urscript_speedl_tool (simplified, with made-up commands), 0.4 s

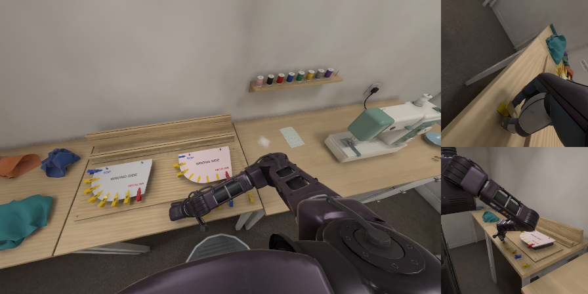R -166 667 144, -7 97 25, -96 0 -27, 9, tips 13 24 104, 13 53 105, 6 37 62, -8 34 56, -18 33 50. Base. Head -12 53. Camera 672, 0 80 60, 100 0 0

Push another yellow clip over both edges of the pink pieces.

speedl(in_tool([-0.001, 0.000, -0.002, 0.00, 0.00, 0.00]), a=5)
rq_move(255)
set_thumb([0.000, 0.008, -0.002])
set_index([0.002, -0.013, -0.004])
set_middle([0.000, 0.000, -0.003])
set_ring([0.000, 0.000, 0.000])
set_little([0.000, 0.000, 0.000])
set_base([0.000, 0.000, 0.000])
set_head([0.00, 0.00])
